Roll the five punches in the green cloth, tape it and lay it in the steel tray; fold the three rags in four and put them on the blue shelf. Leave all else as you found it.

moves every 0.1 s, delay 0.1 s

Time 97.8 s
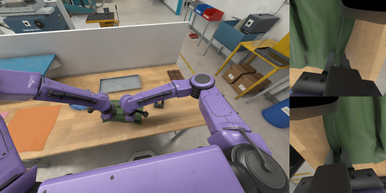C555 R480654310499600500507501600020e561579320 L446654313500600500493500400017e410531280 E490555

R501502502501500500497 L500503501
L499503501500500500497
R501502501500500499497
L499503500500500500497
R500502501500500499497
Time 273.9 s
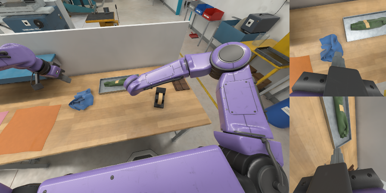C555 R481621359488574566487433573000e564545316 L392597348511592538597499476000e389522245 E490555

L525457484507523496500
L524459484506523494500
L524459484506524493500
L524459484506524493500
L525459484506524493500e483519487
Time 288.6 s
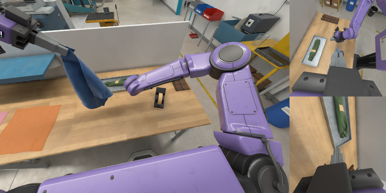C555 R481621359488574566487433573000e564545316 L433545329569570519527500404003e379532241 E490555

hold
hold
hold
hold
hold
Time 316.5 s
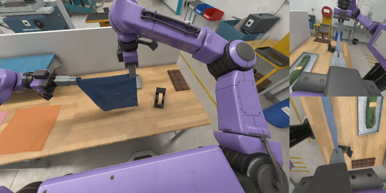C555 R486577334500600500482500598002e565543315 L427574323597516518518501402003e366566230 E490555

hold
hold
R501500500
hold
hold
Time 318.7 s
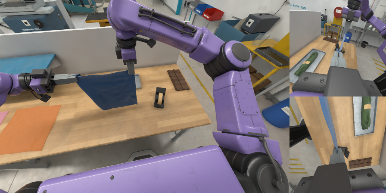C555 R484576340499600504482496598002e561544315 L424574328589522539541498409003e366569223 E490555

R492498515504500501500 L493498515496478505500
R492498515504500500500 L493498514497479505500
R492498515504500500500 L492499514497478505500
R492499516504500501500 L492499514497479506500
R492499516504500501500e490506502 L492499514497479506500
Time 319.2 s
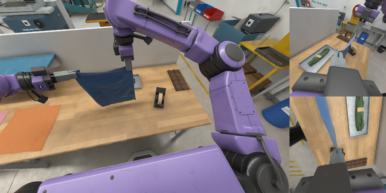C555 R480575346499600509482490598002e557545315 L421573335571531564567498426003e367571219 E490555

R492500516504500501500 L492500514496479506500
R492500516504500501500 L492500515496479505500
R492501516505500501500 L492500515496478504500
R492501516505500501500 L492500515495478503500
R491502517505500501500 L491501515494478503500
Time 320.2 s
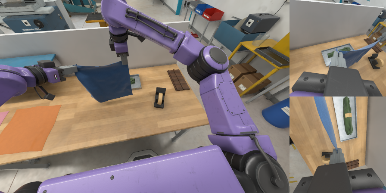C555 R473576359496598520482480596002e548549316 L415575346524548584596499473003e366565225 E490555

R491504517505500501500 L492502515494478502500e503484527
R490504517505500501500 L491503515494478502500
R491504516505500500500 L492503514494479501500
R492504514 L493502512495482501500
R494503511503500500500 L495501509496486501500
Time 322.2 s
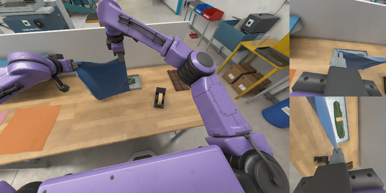C555 R469578367495596527483472595002e542551315 L411577353492557582600501509003e369556239 E490555

hold
hold
hold
hold
hold
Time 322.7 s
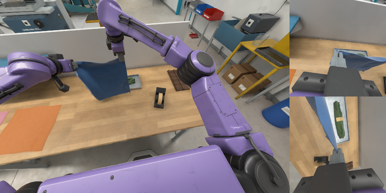C555 R469578367495596527483472595002e542551315 L411577353492557582600500509003e369556239 E490555

hold
hold
hold
hold
R501505497 L500506496498500500500
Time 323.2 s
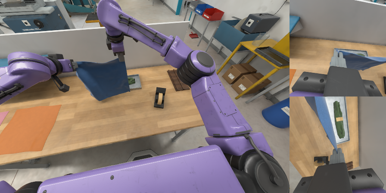C555 R469578367495596527483472595002e542551315 L411577353492557582600500509003e369556239 E490555

R502511492500500501500 L501512492495500499500
R503517485e516511507 L502518485492500499500
R504520479499499501500 L503521478490500499500
R505521474498499500500 L504521473489500499500
R505522471 L505521470488500499500
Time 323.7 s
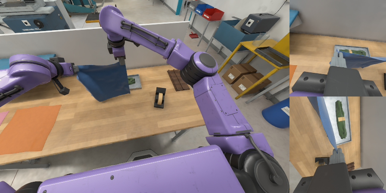C555 R469583363494596527482472594002e548554317 L411582349493563577600500509003e368558237 E490555

R505523471498500499500 L506521470487500499500
R505524472498500499500e515510504 L505523471487500499500
R506525473497500500500 L505524473487501499500
R505526473497500500500 L505525474487501499500
R505526473 L505525473487501499500
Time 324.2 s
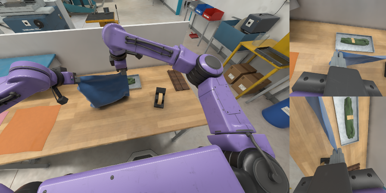C555 R471593352495597525482475595002e554558319 L413591337494575566600500509003e367559233 E490555

R505526473498500499500 L505524473486501499500
R505525473498500499500 L505524472486501499500
R505526473498500499500e509512502 L505524473486501499500
R505526473498500500500 L505524473487501500500
R505526473498500500500 L505525473487501500500
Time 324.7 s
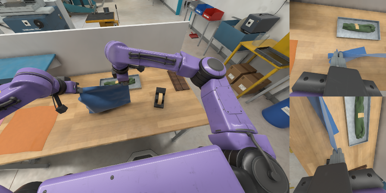C555 R473604341495597522482477596002e559561320 L415601326496586550600500507003e367561232 E490555

R505526473497500500500 L505525472487501500500
R506525474 L505524472487501499500
R505526473498500499500 L505524472487501499500
R505526473498500499500e504513501 L505524472486501499500
R505526473498500499500 L505523472486501499500
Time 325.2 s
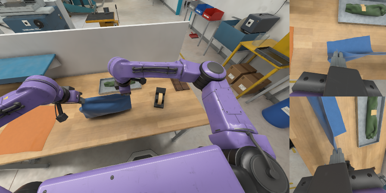C555 R475613331496598520482480596002e561565320 L417610316498593536600500506003e367563230 E490555

R505525474 L505523473487501499500
R505521478498500500500 L504519477489501499500
R504516483 L503515482491500500500
R502510489 L502509488
L501505494497500500500
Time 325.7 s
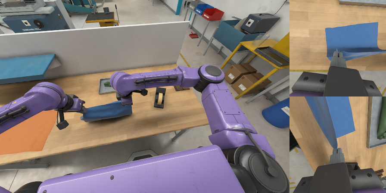C555 R477621323496598518482482597002e563569320 L419618307499598522600500505003e367564230 E490555

hold
R501501499
hold
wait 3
R499500500499499499500 L500501497498498500500
R499500499499497499500 L500502494497495500500
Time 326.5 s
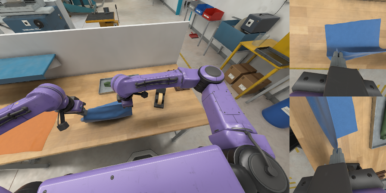C555 R477623322496598517482482597002e563569320 L419618306499598520600500505003e367564230 E490555

R498500499498495499500 L501503489495491500500
R498501498497493499500 L501505486493487499500
R497501498496492498500 L502505485492485499500
R497502499496492498500 L502506485491485499500
R496502501496492498500e495507501 L501506488491485499500
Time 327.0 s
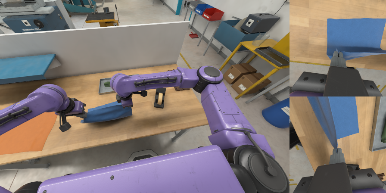C555 R476623321496599514474486596002e561570320 L419620302498599513598499519003e367563231 E490555

R495504504495493498500e493511500 L499507493491486499500
R494506511494495498500 L496509503492490499500
R492509517493497498500 L494510513494494499500e501496515
R491511522492499498500 L492512521496498499500
R491513524492500497500 L491513525497499499500
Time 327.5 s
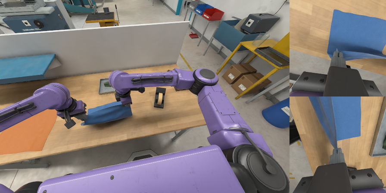C555 R473625325499600505467495594002e558574320 L418624303499600501594501533003e367561236 E490555

R492514525493500498500 L490515527
R492516524494500498500 L491516526
R493517523495500498500 L491518525
R493519523496500498500e481513497 L491519525
R493519522496500499500e483516496 L492520524
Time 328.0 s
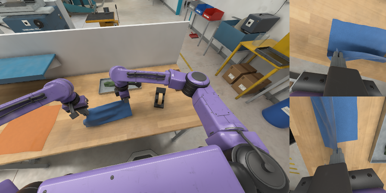C555 R470631334502600496467504594002e551577319 L415629312499600499594501533003e369560244 E490555

R492521522496500499500 L492521524
R493521521496500499500 L492522523
R494522519496500499500 L492523522
R494523518497500499500 L492523522
R494523517497500499500 L493523521
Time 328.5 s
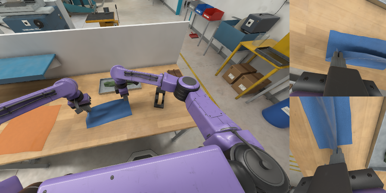C555 R468639342504599490467511594002e543582317 L412638321499600499594501533003e372560252 E490555

R495520514497500499500 L494520518
R497515511 L496516513
R498509506 L497509508
hold
R500501501
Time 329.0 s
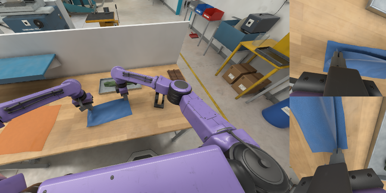C555 R466645347505599487467514593002e537584315 L410645326499600499594501533003e374562256 E490555

hold
hold
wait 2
R500500501 L500500500499500502500
R499501501 L500501501498500505500
R499501502499500500500 L499501502497500509500e508498515
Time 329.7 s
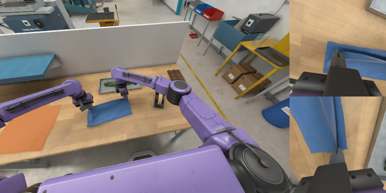C555 R466646347505599487467514593002e537584315 L409645327497600499594504533003e374561258 E490555

R499502503 L499502503496500513500
R499502503 L499502503495500515500
R499503503 L498502503495500516500
R499503502499500500500 L498502503495500516500
R499504503 L498503503495500516500
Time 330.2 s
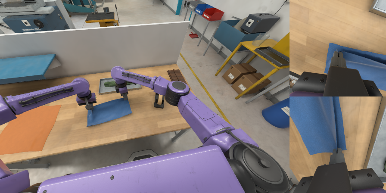C555 R465647348505599486467515593002e535585314 L409646328477597492591524532003e380559266 E490555

R499505503 L498505504496500514500
R499507504 L499507504496500511500
R499508503 L499509505497500509500
R499509503 L499510504498501507500
R499508502 L499509504499500505500e509506511
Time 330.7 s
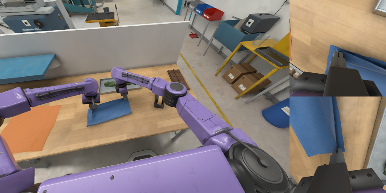C555 R465649349505599485467516593002e533586313 L408649330465593488587537531003e386558275 E490555

R500507502 L499508503499500504500e506505507
L500505502499500502500e503505504
hold
hold
hold
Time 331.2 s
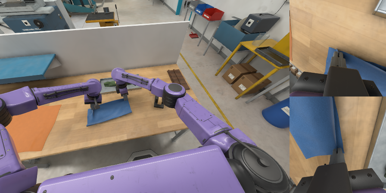C555 R465651350505599485467516593002e532586313 L408651331462592487586540530003e388560277 E490555

R500499500500500500528 L500499499500500500519
R500498501 L499498499
R499495504 L497495499
R497492507 L495492498
R497487507 L494487498
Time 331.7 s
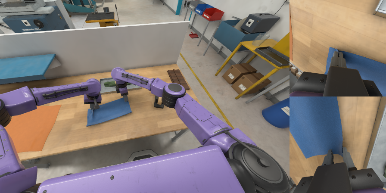C555 R464649351505599485467516593030e531585312 L407649330462592487586540530019e387559276 E490555

R497482505 L494482498
R498478504e496492500 L495478498
R499477503e497494501 L496478498
R500484502e498495501 L497483498
R500491501
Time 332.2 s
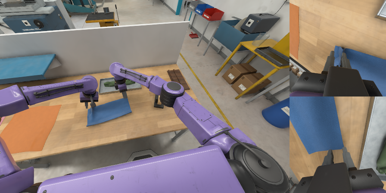C555 R463643353505599485467516593030e529583312 L405642330462592487586540530022e386555273 E490555

hold
L500499500
hold
hold
R499498498500504499510 L498497499500500499512
R497497496501509499500 L495493497501501498500
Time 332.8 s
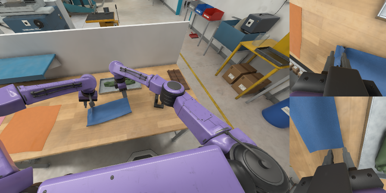C555 R463642353505599485468516593038e529582312 L405641329462592487586540530026e385555272 E490555

R495495492502515499500 L491489495501502496500
R493494490502521499500 L488485493502502494500
R492493488503524499500 L487483492502503493500
R492493488502526499500e508497504 L487482492502503493500e481502473
R492493487502526499500e507497504 L486482492502503493500
